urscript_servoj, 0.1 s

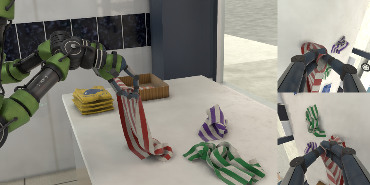R joints -35 -25 143 -48 -58 -138, 424 -132 297, 56 -8 -82, -82 7 -57, 0, tips 0 -5 146, 12 3 146, -12 6 147. L joints -36 -26 143 -51 -60 -136, 421 133 296, 56 9 -82, 82 9 57, 0, tips 0 3 145, 12 -4 146, -12 -4 148. Torso joints 751. Base. Camera 97 -1167 644, 30 90 -30, 94 -33 -5
servoj([-0.6103, -0.4442, 2.4887, -0.8446, -1.0182, -2.4069]) # right
rq_move(255) # right
set_thumb([0.000, -0.005, 0.146]) # right
set_index([0.012, 0.003, 0.146]) # right
set_middle([-0.012, 0.006, 0.147]) # right
servoj([-0.6307, -0.4476, 2.4887, -0.8821, -1.0463, -2.3700]) # left
rq_move(255) # left
set_thumb([0.000, 0.003, 0.145]) # left
set_index([0.012, -0.004, 0.146]) # left
set_middle([-0.012, -0.004, 0.148]) # left
set_torso([0.751])
set_base([0.000, 0.000, 0.0000])

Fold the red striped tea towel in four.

servoj([-0.6106, -0.4434, 2.4927, -0.8422, -1.0213, -2.4117]) # right
set_thumb([0.000, 0.020, 0.130]) # right
set_index([0.012, -0.016, 0.136]) # right
set_middle([-0.012, -0.015, 0.136]) # right
servoj([-0.6294, -0.4464, 2.4923, -0.8787, -1.0485, -2.3751]) # left
set_thumb([0.000, -0.022, 0.130]) # left
set_index([0.012, 0.014, 0.137]) # left
set_middle([-0.012, 0.018, 0.136]) # left
